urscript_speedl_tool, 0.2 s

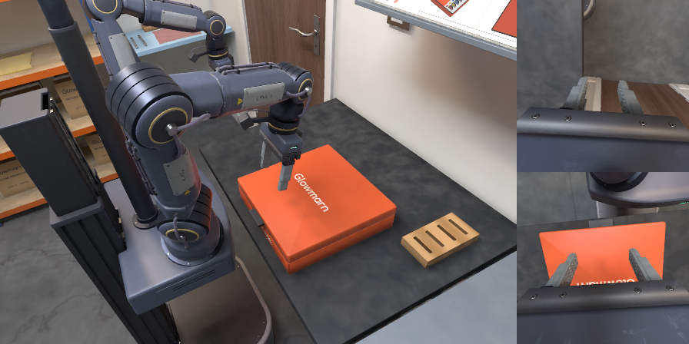R -20 546 625, -23 97 -9, -42 -1 91, 80. L -177 576 1127, 0 100 0, -43 0 90, 47. Base. Camera 725, -7 65 76, 99 10 0

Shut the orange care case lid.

speedl(in_tool([-0.022, -0.003, -0.037, 0.00, 0.00, 0.00]), a=5) # right
rq_move(70) # right
speedl(in_tool([0.000, 0.000, 0.000, 0.00, 0.00, 0.00]), a=5) # left
rq_move(145) # left
set_base([0.000, 0.000, 0.00])
